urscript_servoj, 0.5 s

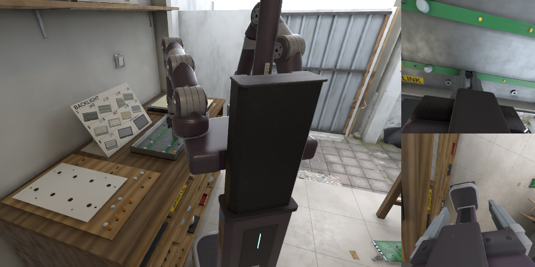R joints -17 21 18 126 0 15 17, 333 -104 152, 0 0 -100, 0 -100 0, 94. L joints 5 57 4 107 -1 12 57, 436 223 28, 0 0 -100, 87 -49 0, 15. Torso joints 773. Base. Camera -607 278 637, 85 -16 -50, -19 -98 -1
servoj([-0.3012, 0.3614, 0.3059, 2.2066, -0.0008, 0.2688, 0.3017]) # right
rq_move(0) # right
servoj([0.0885, 0.9931, 0.0707, 1.8711, -0.0196, 0.2082, 0.9888]) # left
rq_move(216) # left
set_torso([0.773])
set_base([0.000, 0.000, 0.0000])

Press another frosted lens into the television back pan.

servoj([-0.3016, 0.3578, 0.3044, 2.2091, -0.0012, 0.2711, 0.3026]) # right
servoj([0.0870, 0.9913, 0.0743, 1.8755, -0.0218, 0.2023, 0.9922]) # left
rq_move(176) # left
set_base([0.000, 0.000, 0.0003])
